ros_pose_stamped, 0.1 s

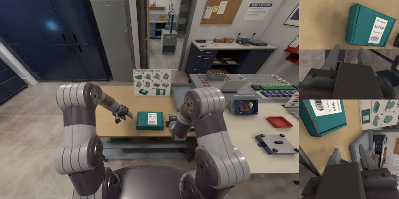R 455 -146 1037, 82 1 -57, 57 0 82, 50. L 470 166 1030, 18 -36 -91, -1 -93 37, 50. Base. Camera 25 1 1647, 72 1 -69, 1 -100 0
right_pose: {position: {x: 0.4547, y: -0.1458, z: 1.0367}, orientation: {x: 0.624, y: 0.627, z: 0.331, w: 0.327}}
right_gripper: {position: 0.0502}
left_pose: {position: {x: 0.4699, y: 0.1660, z: 1.0297}, orientation: {x: 0.978, y: 0.014, z: 0.091, w: 0.188}}
left_gripper: {position: 0.0503}
base: {forward: 0.0000, left: 0.0000, turn_left: 0.000}

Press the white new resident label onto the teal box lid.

finished: true
